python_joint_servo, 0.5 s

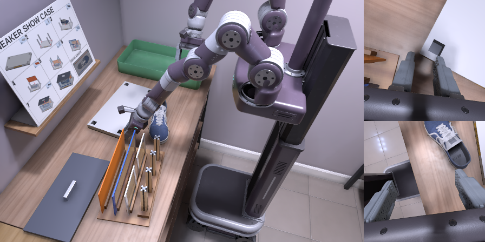R joints -12 12 37 111 61 29 53, 352 -32 279, -2 43 -90, 99 -12 -7, 94. L joints 1 51 84 16 86 -6 104, 547 224 42, 49 11 -86, 23 -97 0, 32. Torso joints 867. Base. Camera 151 983 993, 14 -69 -71, -96 -27 7
right.servo_j([-0.201, 0.204, 0.648, 1.941, 1.059, 0.514, 0.925])
right.gripper.move(0.094)
left.servo_j([0.026, 0.883, 1.458, 0.286, 1.502, -0.101, 1.818])
left.gripper.move(0.032)
torso.move(0.867)
base.move(0.000, 0.000, 0.000)

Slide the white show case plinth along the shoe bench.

right.servo_j([-0.201, 0.203, 0.648, 1.942, 1.060, 0.513, 0.924])
left.servo_j([0.046, 0.974, 1.187, 0.463, 1.540, -0.091, 1.763])
left.gripper.move(0.026)
